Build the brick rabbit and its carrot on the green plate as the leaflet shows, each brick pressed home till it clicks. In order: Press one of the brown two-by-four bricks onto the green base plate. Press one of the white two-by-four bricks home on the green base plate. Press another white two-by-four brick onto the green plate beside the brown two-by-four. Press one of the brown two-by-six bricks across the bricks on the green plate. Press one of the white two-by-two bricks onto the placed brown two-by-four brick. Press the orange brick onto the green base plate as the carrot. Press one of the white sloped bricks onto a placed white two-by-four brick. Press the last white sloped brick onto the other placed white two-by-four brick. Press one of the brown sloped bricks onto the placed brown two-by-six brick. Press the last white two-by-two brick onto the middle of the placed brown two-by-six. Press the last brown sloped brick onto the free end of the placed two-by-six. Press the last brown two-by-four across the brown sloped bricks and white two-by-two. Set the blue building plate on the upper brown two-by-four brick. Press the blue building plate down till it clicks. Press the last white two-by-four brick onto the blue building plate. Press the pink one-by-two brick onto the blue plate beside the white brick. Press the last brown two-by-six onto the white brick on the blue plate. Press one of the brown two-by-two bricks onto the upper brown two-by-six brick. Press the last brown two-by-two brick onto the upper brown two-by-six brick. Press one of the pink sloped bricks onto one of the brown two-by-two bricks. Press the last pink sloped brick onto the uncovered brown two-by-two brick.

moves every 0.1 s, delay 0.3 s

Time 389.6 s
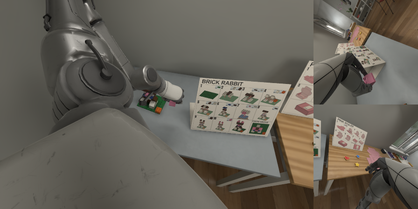C555 R663598228500600500583500556103t509490633i525612635m507613635r489613631e609601152 L517636351507592539402500518014t515472634i516430635m507452568r488453560e433530369 E555555

L490499515500480500500t502473491
L489499516501480500500t502473491
L489500516501481500500t502473491
L489500515501480500500t502473491
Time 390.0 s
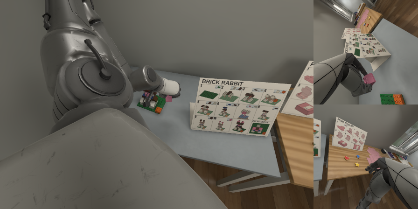C555 R663598228500600500583500556103t509490633i525612635m507613635r489613631e609601152 L513635358496592539401500490014t515472634i516430635m507452568r488453560e433530369 E555555

L489499515501480500500t502473491
L490499515501480500500t502473491
L490499516501480500500t502473491
L489499516500480500500t502473491
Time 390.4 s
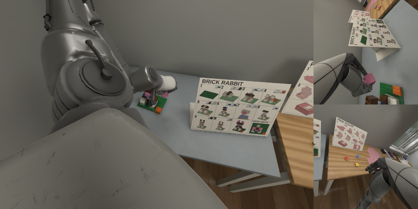C555 R663598228500600500583500556103t509490633i525612635m507613635r489613631e609601152 L509636364486592537406500466014t515472634i516430635m507452568r488453560e434531369 E555555

L489499516500480500500t502473491e508499503
L489499517501480501500t502473491
L490499517501480501500t502473491
L489499516501480500500t502473491
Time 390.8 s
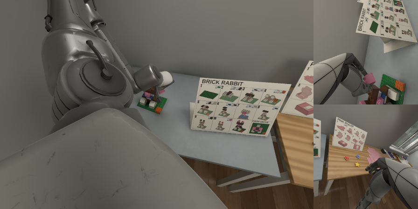C555 R663598228500600500583500556103t509490633i525612635m507613635r489613631e609601152 L504636371476592532419500441014t515472634i516430635m507452568r488453560e435531370 E555555

L489499516501481500500t502473491
L489499515501481500500t502473491
L491503513500484500500t502473491
L493507511500487500500t502473491
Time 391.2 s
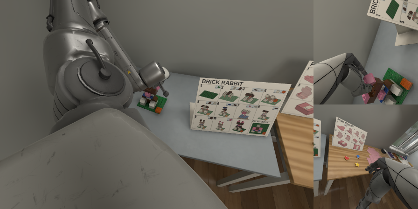C555 R663598228500600500583500556103t509490633i525612635m507613635r489613631e609601152 L499636377468592524439500421014t515472634i516430635m507452568r488453560e437531370 E555555

L495511507500492501500t502473491
L498512503501496501500t502473491
L499510500t502473491
L500506499t502473491
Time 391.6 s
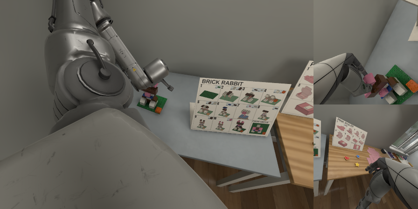C555 R663598228500600500583500556103t509490633i525612635m507613635r489613631e609601152 L495638383463592516458499409014t515472634i516430635m507452568r488453560e440532372 E555555

L499502499t502473491
Lt502473491
Lt502473491
Lt502473491
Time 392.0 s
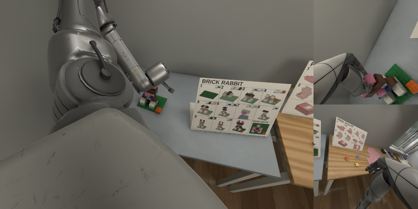C555 R663598228500600500583500556103t509490633i525612635m507613635r489613631e609601152 L495642383463591516459500409014t515472634i516430635m507452568r488453560e441535372 E555555

Lt502473491
Lt501473491
Lt501473491
Lt501473491
Lt501473491
L500501498500499499500t501473491
L501503498499498499500t501473491
L501504498t501473491
L500503499t501473491
L499501500t501473491
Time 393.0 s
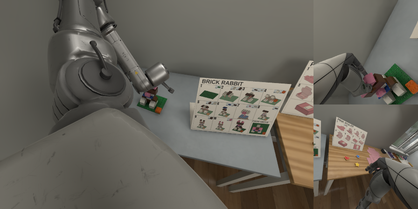C555 R663598228500600500583500556103t509490633i525612635m507613635r489613631e609601152 L495642383463592515461500408014t515472634i516430635m507452568r488453560e442535373 E555555

Lt501473491
L500499500t501473491
L501499499t501473491
L501499497t501473491
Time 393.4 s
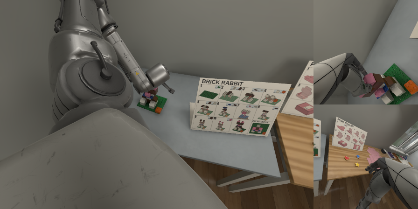C555 R663598228500600500583500556103t509490633i525612635m507613635r489613631e609601152 L495643383463592515461499408014t515472634i516430635m507452568r488453560e442536373 E555555

L500499497t501473491e506500501
L498500498t501473491
L497500500t501473491
L498502500t501473491
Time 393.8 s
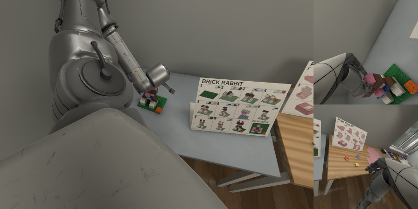C555 R663598228500600500583500556103t509490633i525612635m507613635r489613631e609601152 L496643382463592515461499408014t515472634i516430635m507452568r488453560e443536373 E555555

L499505500t501473491
L500507499t501473491
L500509499t501473491
Lt501473491
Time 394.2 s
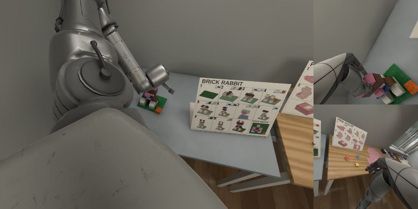C555 R663598228500600500583500556103t509490633i525612635m507613635r489613631e609601152 L496644383463592515461499408014t515472634i516430635m507452568r488453560e443536374 E555555

L499506499500500500500t503473492
L499505500t503473492
L499504500t503473492
L499502499t503473492
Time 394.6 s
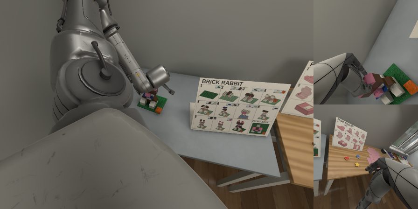C555 R663598228500600500583500556103t509490633i525612635m507613635r489613631e610601153 L496645383463592516461500408014t515472634i516430635m507452568r488453560e444537374 E555555

L499501499t503473492
Lt503473491
Lt503473491
Lt503473491
Lt503473491
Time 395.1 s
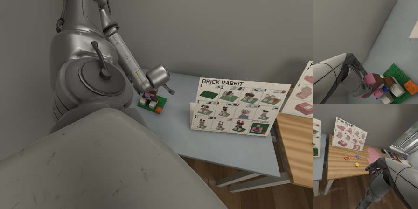C555 R663598228500600500583500556103t509490633i525612635m507613635r489613631e610601152 L496644383463592516461500408014t515472634i516431635m507452568r488453560e444536374 E555555

Lt502479495i503520494
Lt501493499i501507499
Lt500501500i500499500
L499501500
hold
Lt500500499i500499500
Lt500502500i500497500
